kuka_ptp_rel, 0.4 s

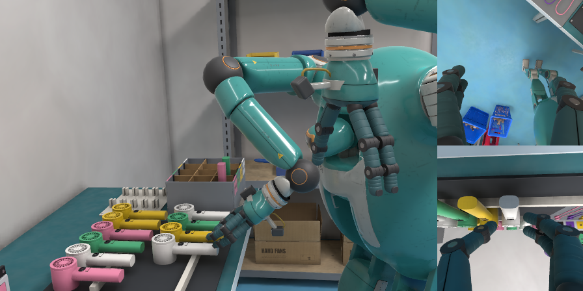R joints 114 11 -115 112 62 -98 70, 418 -44 70, 70 -42 -58, 49 87 -3, 39, tips 0 -28 145, 12 27 147, -12 27 146. L joints 92 100 -54 115 -66 103 -47, 359 357 316, 0 0 -100, 0 -100 0, 126, tips 0 75 145, 12 -74 147, -12 -74 147. Torso joints 468. Base. Camera 720 868 497, -32 -92 -23, -94 34 -5

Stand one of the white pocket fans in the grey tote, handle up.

R: PTP_REL {A1 -2.68, A2 -0.72, A3 -2.40, A4 -2.61, A5 -2.71, A6 1.47, A7 -0.07}
R: GRIP(41.3)
R: SET_thumb({thumb_x 0.0, thumb_y -0.9, thumb_z 0.0})
R: SET_index({index_x 0.0, index_y 1.4, index_z 0.0})
R: SET_middle({middle_x 0.0, middle_y 1.0, middle_z 0.0})
